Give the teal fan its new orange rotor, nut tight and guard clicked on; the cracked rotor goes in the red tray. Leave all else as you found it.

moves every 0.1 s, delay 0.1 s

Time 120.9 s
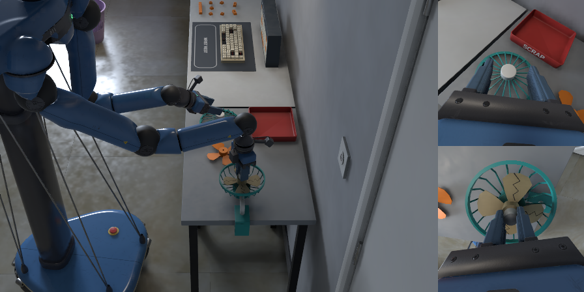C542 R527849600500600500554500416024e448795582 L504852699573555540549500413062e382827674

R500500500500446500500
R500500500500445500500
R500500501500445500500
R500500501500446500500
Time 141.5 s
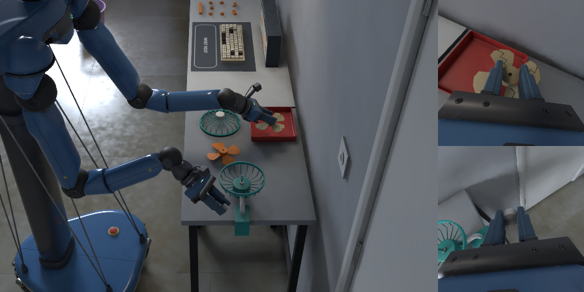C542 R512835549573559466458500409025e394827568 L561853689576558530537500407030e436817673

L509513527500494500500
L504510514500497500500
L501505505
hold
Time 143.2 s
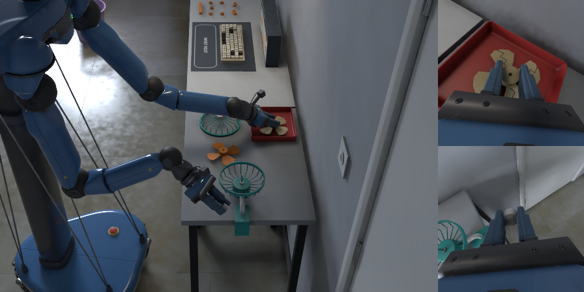C542 R512835549573559466458500409025e394827568 L564869697574557534542500409040e443813675

hold
hold
hold
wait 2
L500494500
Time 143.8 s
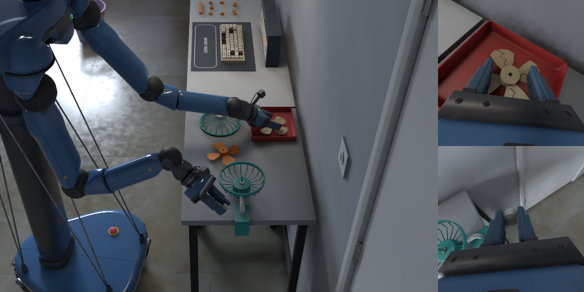C542 R512835549573559466458500409025e394827568 L564869697574558534542500409062e443813675

L499488500
L496482498
L491479494500501500500
L480482485500504500500
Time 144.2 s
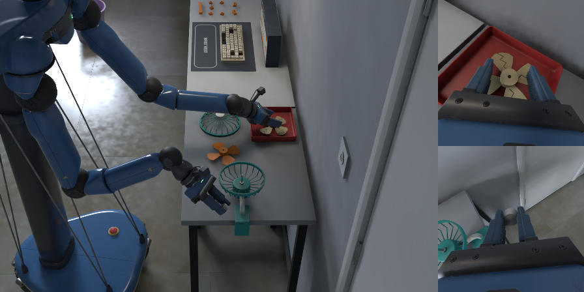C542 R512835549573559466458500409025e394827568 L562862696574558534542499409062e439815675

L469489477500507501500
L463494472500508501500
L460497470500508500500
L458499469500509500500
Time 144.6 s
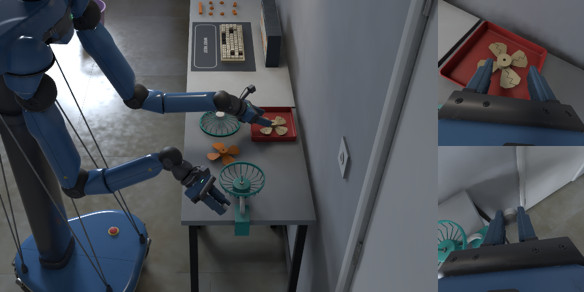C542 R512835549573559466458500409025e394827568 L547858684577558525531500405062e421823673

L458500469500509501500
L458500469500510501500
L458500468500511501500
L458500468500511501500
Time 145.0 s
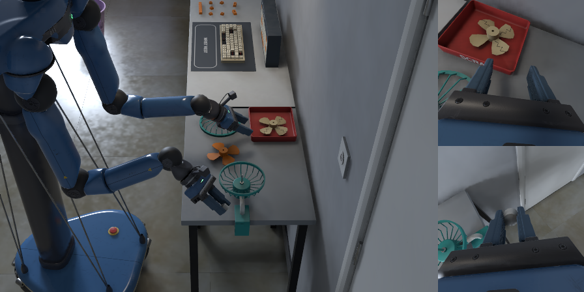C542 R512835549573559466458500409025e394827568 L528858670579559513516500401062e402828673

L459501469500511500500
L462501471500511500500
L466500475500509501500
L476500482499506501500
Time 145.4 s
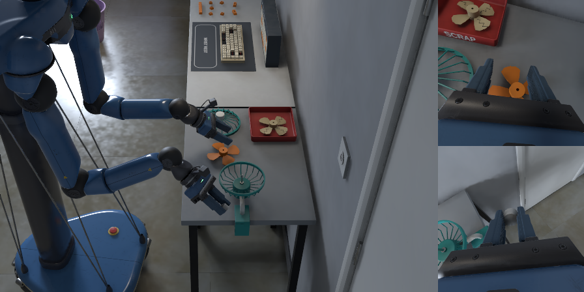C542 R512835549573559466458500409025e394827568 L513858659580560502503501400062e387828676

L486501489499504500500
L494501495500502500500
L498500498
hold
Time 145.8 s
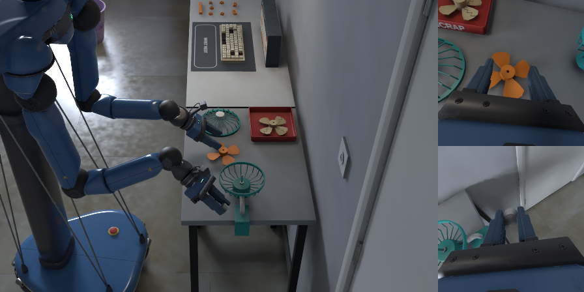C542 R512835549573559466458500409025e394827568 L507858654580560498498500400062e384828677

hold
L503503500
L507507501
L511512501
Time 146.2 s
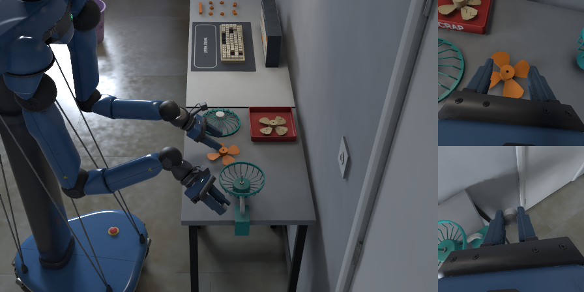C542 R512835549573559466458500409025e394827568 L510860655580560498498500400062e385828676

L514518501
L511519501
L506517501
L501514501
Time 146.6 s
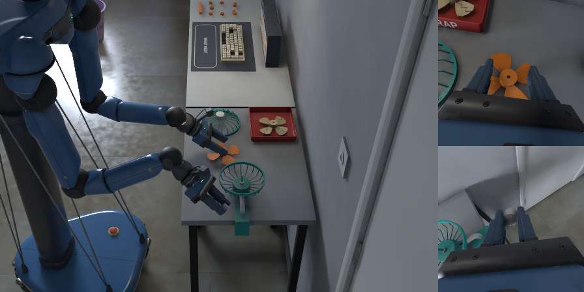C542 R512835549573559466458500409025e394827568 L514867655580560498498500400062e389828675

L500509500
L500504500
hold
hold
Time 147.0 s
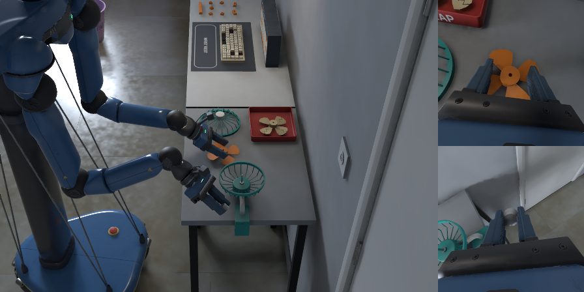C542 R512835549573559466458500409025e394827568 L514870655580560498498500400062e389828675

L500500500500500500460
L500500500500500500460
L499499500500500500460
hold
L500500500500500500460
L500500500500500500462
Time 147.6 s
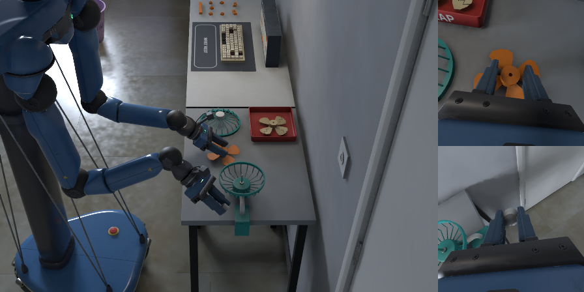C542 R512835549573559466458500409025e394827568 L514870655580560498498500400031e389828675

hold
hold
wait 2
L500495500
L500488500
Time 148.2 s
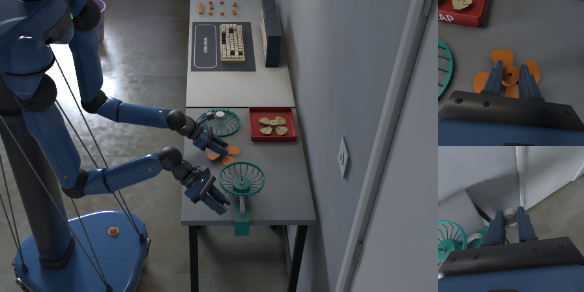C542 R512835549573559466458500409025e394827568 L513869655580560498498500400030e389828675

L501476499
L501465497500501500500
L502458491500502500500
L504456483500503500500
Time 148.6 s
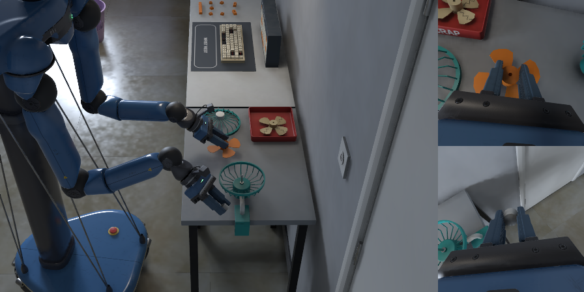C542 R512835549573559466458500409025e394827568 L514855653580560497496500400030e390828675

L508461473500505500500
L510470464500507500500
L512480457500508500500
L513487453500508500500
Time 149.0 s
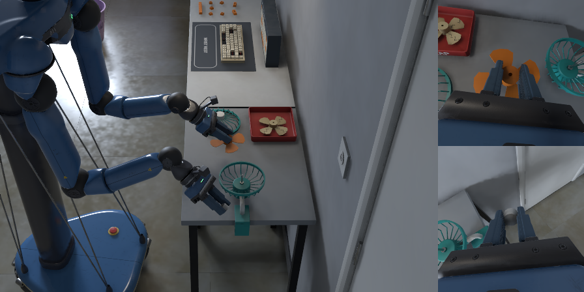C542 R512835549573559466458500409025e394827568 L518841638579560490487500401030e400828672

L513492451500508500500
L512494451499508500500
L512495451499508500500
L512496452500507500500
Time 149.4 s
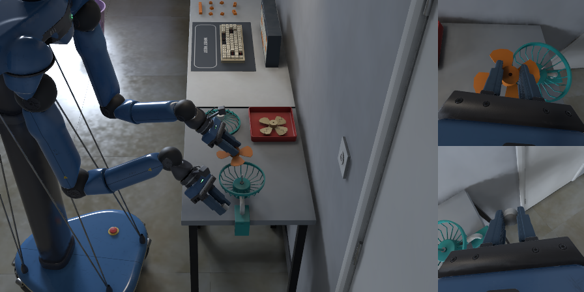C542 R512835549573559466458500409025e394827568 L524839616577560480475500403030e411826664

L511498457500506500500
L510501463500506500500
L507503475500504500500
L503505487500502500500
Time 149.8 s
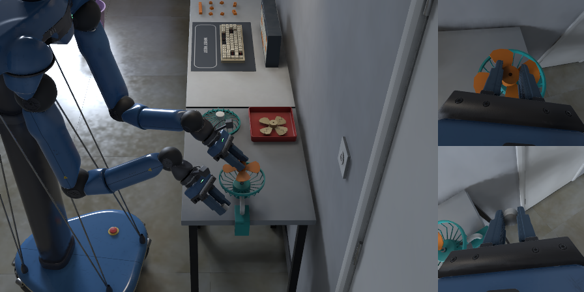C542 R512835549573559466458500409025e394827568 L529839600575561475468500405030e419822657

L501503495
hold
hold
hold
L499504501
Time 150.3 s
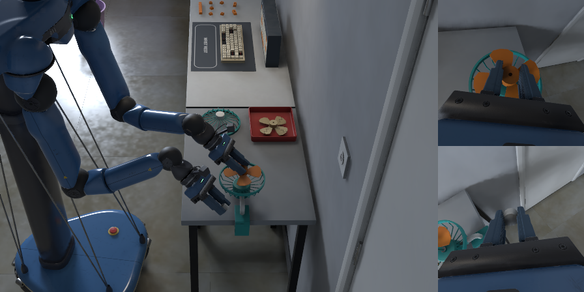C542 R512835549573559466458500409025e394827568 L529840599575560474467500406030e420822657

L499507501
L499508501
L499506500
L499504500
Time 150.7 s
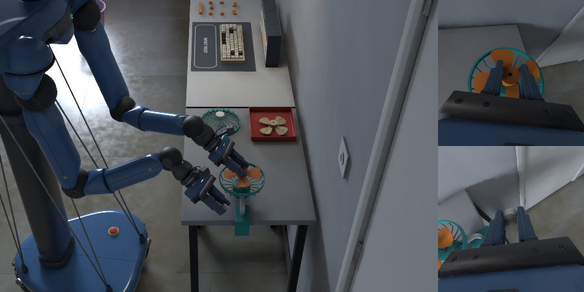C542 R512835549573559466458500409025e394827568 L529843599575560474467500406030e419823657

L500501500500500500500
hold
hold
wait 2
L499505500
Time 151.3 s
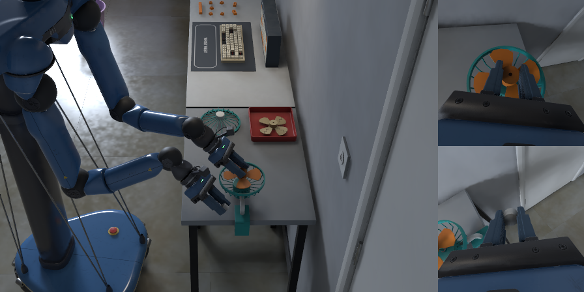C542 R512835549573559466458500409025e394827568 L529843599575560474467500406030e419823657

L499510500
L499514501
L499514501
L499512501
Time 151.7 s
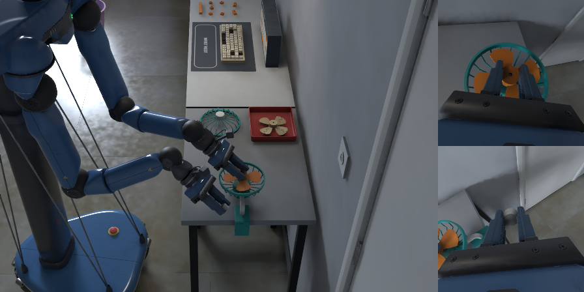C542 R512835549573559466458500409025e394827568 L529848599576560474467500406030e418823658

L499508501500500500532
hold
hold
hold
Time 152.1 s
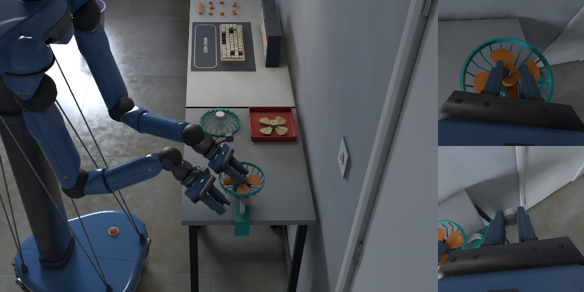C542 R512835549573559466458500409025e394827568 L529851599576560473467500406035e418823658

hold
hold
hold
hold
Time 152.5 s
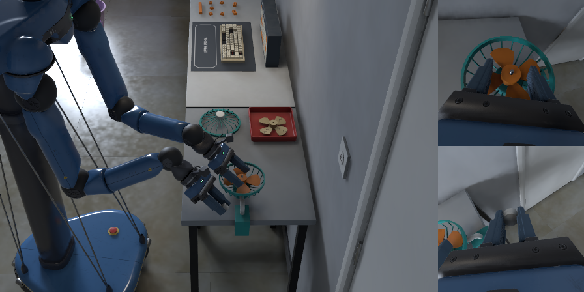C542 R512835549573559466458500409025e394827568 L529851599576560474467500406062e418823658

hold
L500500500
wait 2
R502501505501499502500 L500493500
R504502512502497506500 L500486500
R508504523503495512500 L499480505500499500500
R511505533504492517500 L497479513500498500500
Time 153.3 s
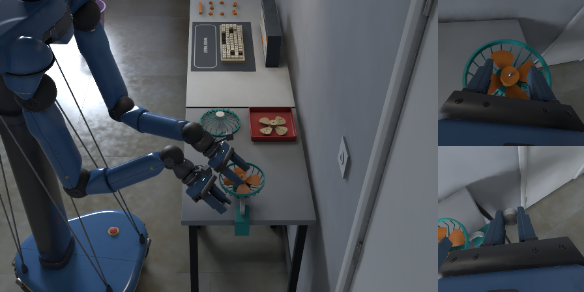C542 R513836552570564469460499408025e399826568 L529847599576560474467500406062e418823658

R512505540504490521500 L494486528500494500500
R513506543505489523500 L491495542500491499500
R513506544506489523500 L489501550500490499500
R513505545506489523500 L488504554500489499500
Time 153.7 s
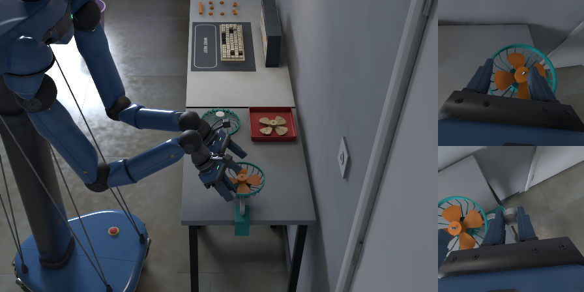C542 R519839570550585483476495403025e419819572 L525842614578559481477500403062e410826665

R513504545505490523500 L487506555500488499500
R512504544505490523500 L487507555500488499500
R511504541506491522500 L488507555501488499500
R509504535505492519500 L488506555501488499500
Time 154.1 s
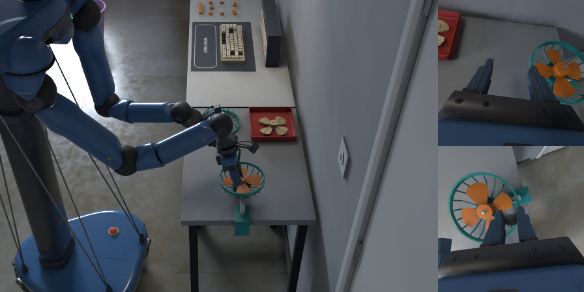C542 R525841592514599497495497400025e441803579 L519845641581558497496500400062e399828672

R506504525503494513500 L487506554500487499500
R503503515502497508500 L487507554500485499500
R501502506 L486507555501484499500
L486506555501485498500
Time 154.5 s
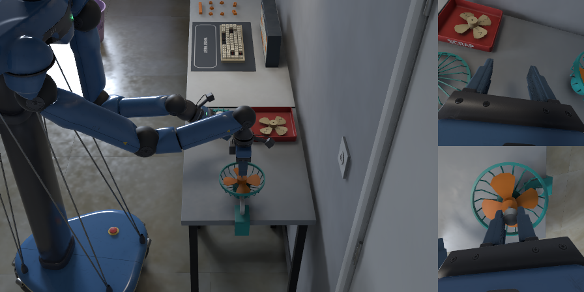C542 R527842600500600500501500400025e449794583 L514848662581557512515500401062e389828675

L486506555500485498500
R500499500500500500500 L486506555500484499500
L487506552500485499500
R500500500 L489506545500487499500
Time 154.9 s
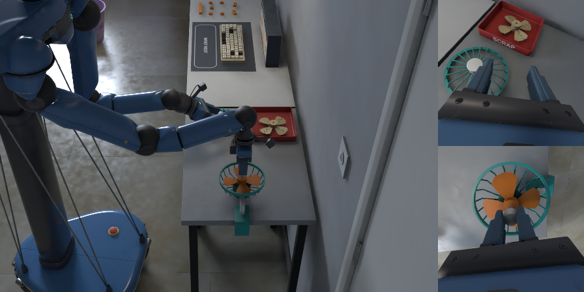C542 R527842600500600500501500400025e449794583 L506851689577555532539499408062e382827675

L492504533501490500500
L495502520501494500500
L498501509
hold
